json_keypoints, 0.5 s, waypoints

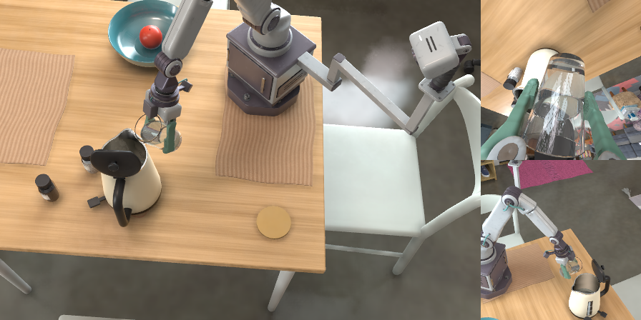R 433 35 232, 30 9 -95, 11 99 12, 74. Camera 802 611 1351, -37 -31 -88, -71 70 5
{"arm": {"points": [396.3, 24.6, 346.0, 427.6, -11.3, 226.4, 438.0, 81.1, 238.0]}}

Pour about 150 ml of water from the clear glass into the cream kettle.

{"arm": {"points": [447.1, 7.1, 357.6, 435.7, -6.8, 232.4, 449.1, 70.5, 248.2]}}
